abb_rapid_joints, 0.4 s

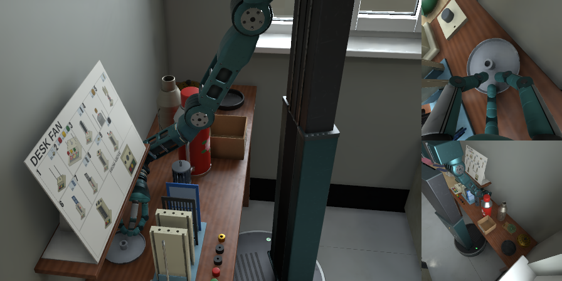R joints 8 20 39 80 -85 42, 478 147 33, 26 61 -75, 13 -79 -59, 17, tips 0 -16 153, 13 8 152, -16 10 153. Torso joints 767. Base. Camera 353 1135 1094, -11 -79 -60, -99 16 -3
MoveAbsJ [8.0,19.6,38.6,79.8,-85.3,41.5], vmax, fine, tool0;
g_MoveTo 16.9;
Set_thumb [0.0,-15.9,152.8];
Set_index [13.2,7.6,152.1];
Set_middle [-16.5,9.5,153.3];
Set_torso [767.0];
Set_base [0.0,0.0,0.0];

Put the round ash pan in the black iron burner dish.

MoveAbsJ [6.9,21.4,33.8,81.0,-83.1,39.1], vmax, fine, tool0;
g_MoveTo 19.9;
Set_index [13.5,7.8,152.3];
Set_middle [-19.7,11.7,155.5];
Set_base [-0.1,0.0,0.0];
